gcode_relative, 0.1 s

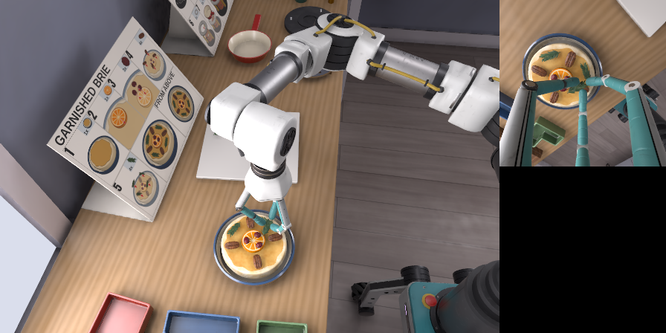R 572 -52 87, 0 0 -100, -99 -16 0, 14, tips 0 -13 199, 11 7 199, -12 7 199. Camera 548 341 841, 8 -58 -81, -100 -8 -5

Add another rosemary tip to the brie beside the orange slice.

G91 G1 X-3.5 Y8.4 Z0.0 A-0.1 B-0.1 C-2.0 S0.4
